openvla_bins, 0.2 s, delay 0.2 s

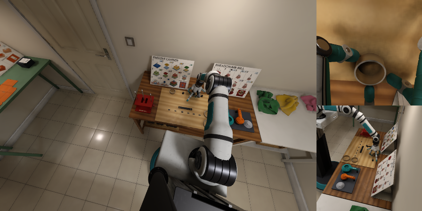R 374 -121 1123, 0 47 88, -49 -77 41, 59, tips 0 -37 139, 112 -36 130, 22 31 139, -22 30 139, -112 -36 129. Base. Camera 963, 0 -47 -88

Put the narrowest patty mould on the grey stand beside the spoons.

128 129 129 128 128 128 95 128 128 128 128 128 128 128 128 128 128 128 128 128 128 128 128 128 128
